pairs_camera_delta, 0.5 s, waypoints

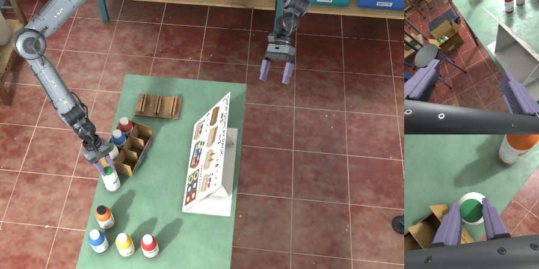R -371 136 1956, 30 76 57, -77 55 -33, 33. L 263 -204 1827, -23 97 4, -69 -19 70, 94. Base. Camera 1857, -2 -54 -84

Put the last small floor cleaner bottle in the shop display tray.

R: position x=+13 y=-69 z=-69 rotation rx=+0.0 ry=+2.6 rz=+4.7 grip=-10 | L: position x=-1 y=+0 z=+0 rotation rx=+0.2 ry=-0.2 rz=+0.1 | base forward=+0 left=+0 turn_left=+0.0
